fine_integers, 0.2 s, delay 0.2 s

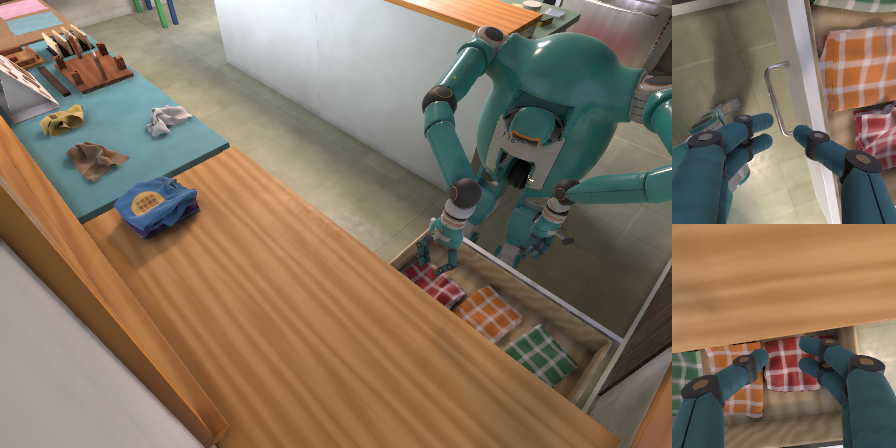R 612 -9 889, 25 -4 -97, -20 -98 -1, 29, tips 0 -24 146, 12 23 147, -12 22 147. L 316 172 793, 18 -2 -98, 90 -39 18, 19, tips 0 18 144, 12 -18 146, -12 -19 146. Base. Camera 1262 208 1761, -51 -43 -74, -65 76 0
61209,-885,88876,30870,-3155,3930,2936,0,-2393,14571,1151,2291,14671,-1152,2214,14691,31556,17161,79312,25178,16578,2113,1935,0,1792,14434,1151,-1826,14586,-1152,-1880,14569,0,0,0

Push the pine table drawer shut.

61230,-896,88860,30869,-3156,3929,2955,0,-2402,14568,1151,2230,14666,-1152,2235,14691,31636,19966,79092,27227,13231,2528,1664,0,1637,14466,1151,-1572,14641,-1151,-1564,14625,30,5,0
